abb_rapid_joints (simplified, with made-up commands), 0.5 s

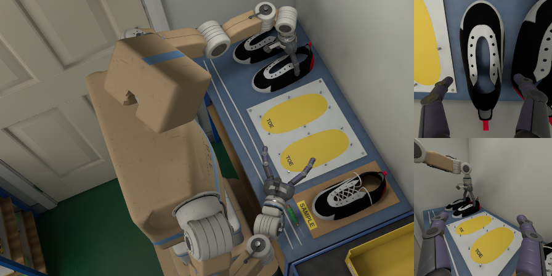R joints -18 24 -24 114 -20 3 101, 334 -59 210, 64 77 -6, 77 -64 0, 126, tips 0 -74 146, 0 74 147. L joints 49 10 2 37 -42 -82 -53, 520 332 83, 4 0 -100, -7 100 0, 116, tips 0 67 146, 0 -66 147. Torso joints 622. Base. Camera 51 -580 1660, 5 43 -90, 92 -37 -12
T_ROB_R: MoveAbsJ [-17.8,23.5,-23.7,114.4,-19.9,2.8,101.1], v10, fine, tool0;
T_ROB_R: g_MoveTo 126.1;
T_ROB_R: Set_thumb [0.0,-74.4,146.1];
T_ROB_R: Set_index [0.0,73.8,146.7];
T_ROB_L: MoveAbsJ [48.9,10.3,2.0,37.2,-41.8,-81.8,-53.2], v10, fine, tool0;
T_ROB_L: g_MoveTo 116.3;
T_ROB_L: Set_thumb [0.0,66.8,146.3];
T_ROB_L: Set_index [0.0,-66.1,146.9];
Set_torso [621.6];
Set_base [0.0,0.0,0.0];

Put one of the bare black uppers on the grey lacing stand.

T_ROB_R: Set_index [0.0,73.6,146.8];
T_ROB_L: MoveAbsJ [53.7,8.9,-5.1,16.2,-22.5,-65.0,-68.9], v200, fine, tool0;
T_ROB_L: g_MoveTo 104.7;
T_ROB_L: Set_thumb [0.0,64.1,146.2];
T_ROB_L: Set_index [0.0,-61.1,147.2];
Set_base [0.1,0.0,0.0];
